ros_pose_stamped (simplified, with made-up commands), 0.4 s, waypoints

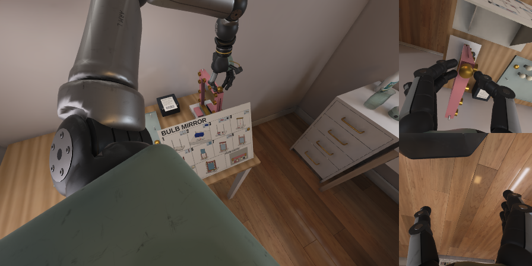R 92 -351 370, 0 -12 -99, 100 4 -1, 126, tips 0 -79 143, 23 77 145, 0 78 144, -23 78 145. L 560 439 1058, 0 0 -100, -100 10 0, 31, tips 0 25 145, 23 -24 146, 0 -24 147, -23 -102 130. Base. Head 49 53. Camera 103 56 1486, 40 45 -80, 75 -66 0
right_pose: {position: {x: 0.0919, y: -0.3508, z: 0.3703}, orientation: {x: 0.693, y: 0.718, z: -0.043, w: 0.040}}
right_gripper: {position: 0.1261}
right_thumb: {thumb_x: 0.0000, thumb_y: -0.0789, thumb_z: 0.1434}
right_index: {index_x: 0.0230, index_y: 0.0770, index_z: 0.1449}
right_middle: {middle_x: 0.0000, middle_y: 0.0776, middle_z: 0.1443}
right_ring: {ring_x: -0.0230, ring_y: 0.0779, ring_z: 0.1446}
left_pose: {position: {x: 0.5604, y: 0.4389, z: 1.0577}, orientation: {x: -0.672, y: 0.741, z: -0.001, w: 0.001}}
left_gripper: {position: 0.0312}
left_thumb: {thumb_x: 0.0000, thumb_y: 0.0253, thumb_z: 0.1448}
left_index: {index_x: 0.0230, index_y: -0.0237, index_z: 0.1462}
left_middle: {middle_x: 0.0000, middle_y: -0.0236, middle_z: 0.1465}
left_ring: {ring_x: -0.0230, ring_y: -0.1022, ring_z: 0.1296}
base: {forward: 0.0000, left: 0.0000, turn_left: 0.000}
head: {pan: 0.849, tilt: 0.921}

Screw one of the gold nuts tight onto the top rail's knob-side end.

right_pose: {position: {x: 0.0921, y: -0.3509, z: 0.3703}, orientation: {x: 0.693, y: 0.718, z: -0.043, w: 0.041}}
right_thumb: {thumb_x: 0.0000, thumb_y: -0.0795, thumb_z: 0.1426}
right_index: {index_x: 0.0230, index_y: 0.0769, index_z: 0.1452}
right_middle: {middle_x: 0.0000, middle_y: 0.0777, middle_z: 0.1443}
left_pose: {position: {x: 0.5553, y: 0.4387, z: 1.0581}, orientation: {x: -0.898, y: 0.439, z: 0.000, w: 0.001}}
left_gripper: {position: 0.0307}
left_thumb: {thumb_x: 0.0000, thumb_y: 0.0251, thumb_z: 0.1448}
left_index: {index_x: 0.0230, index_y: -0.0243, index_z: 0.1464}
left_middle: {middle_x: 0.0000, middle_y: -0.0231, middle_z: 0.1465}
left_ring: {ring_x: -0.0230, ring_y: -0.1017, ring_z: 0.1301}
base: {forward: 0.0001, left: 0.0000, turn_left: 0.000}
head: {pan: 0.847, tilt: 0.921}
